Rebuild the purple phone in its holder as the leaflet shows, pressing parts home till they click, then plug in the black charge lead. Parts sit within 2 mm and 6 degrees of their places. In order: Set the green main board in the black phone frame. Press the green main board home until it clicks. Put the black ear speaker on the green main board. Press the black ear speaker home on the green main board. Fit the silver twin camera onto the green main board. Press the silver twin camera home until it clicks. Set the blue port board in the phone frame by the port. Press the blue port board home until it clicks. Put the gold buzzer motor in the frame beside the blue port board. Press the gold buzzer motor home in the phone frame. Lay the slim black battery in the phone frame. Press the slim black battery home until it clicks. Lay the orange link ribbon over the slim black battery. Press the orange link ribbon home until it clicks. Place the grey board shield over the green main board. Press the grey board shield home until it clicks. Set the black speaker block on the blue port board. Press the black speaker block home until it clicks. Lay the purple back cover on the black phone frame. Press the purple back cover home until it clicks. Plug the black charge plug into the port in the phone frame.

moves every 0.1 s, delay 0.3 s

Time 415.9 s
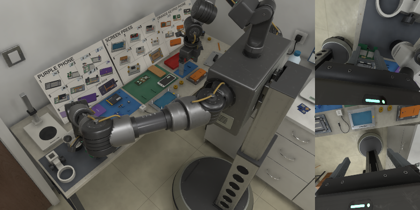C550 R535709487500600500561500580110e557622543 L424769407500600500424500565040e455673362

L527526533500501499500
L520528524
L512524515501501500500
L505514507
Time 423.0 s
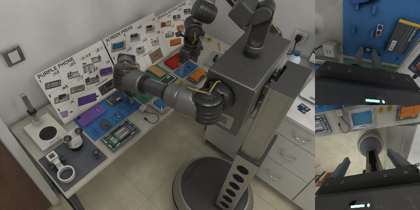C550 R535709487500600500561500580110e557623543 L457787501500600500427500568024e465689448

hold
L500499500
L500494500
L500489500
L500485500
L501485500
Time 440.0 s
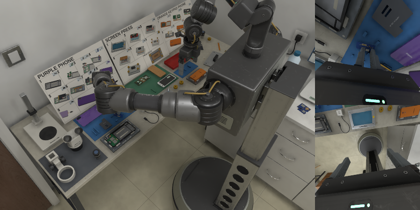C550 R535709487500600500561500580110e557623543 L442786478518597514408512536016e452690418

L500500500500499499484
hold
L500500500500500500500
L500500500
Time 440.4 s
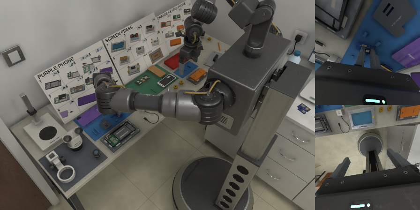C550 R535709487500600500561500580110e557623543 L443787478517598514408511536016e452691418

hold
hold
L500498500
L500493500e499493498
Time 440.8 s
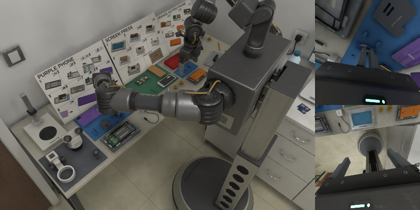C550 R536709487500600500561500580110e557623543 L443787478518597514407512536009e452691418

L500488500e498489498
L500484500
L500486500
hold
hold
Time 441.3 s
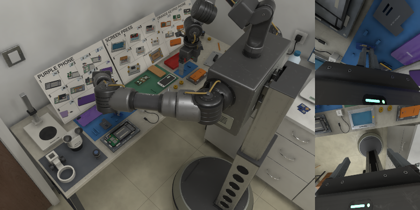C550 R535709487500600500561500580110e557623543 L443784478517597514407511536009e452689418

hold
L504494496500502501500
L509489490499505502500
L517490480499509504500
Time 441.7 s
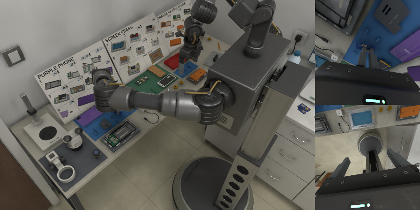C550 R535709487500600500561500580110e557622543 L443781478518597514407512536009e452687417

L524497472498513505500
L527501469498515505500
L527501469498515505500
L527502469498515506500e497493482
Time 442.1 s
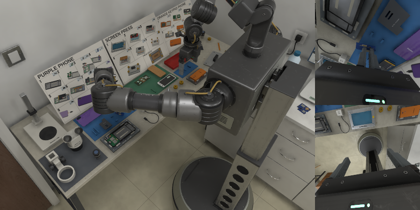C550 R535709487500600500561500580110e557622543 L448778473515598511410508544009e450684413

L526503470498514506500e498495484
L521507477499511504500
L513510487500507502500
L505509494
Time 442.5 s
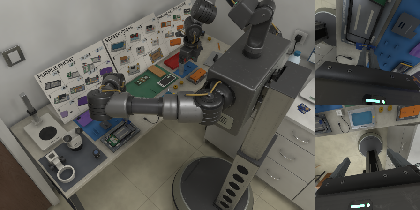C550 R535709487500600500561500580110e557623543 L457779462509599507419503559009e449682403

L501504498
hold
hold
hold
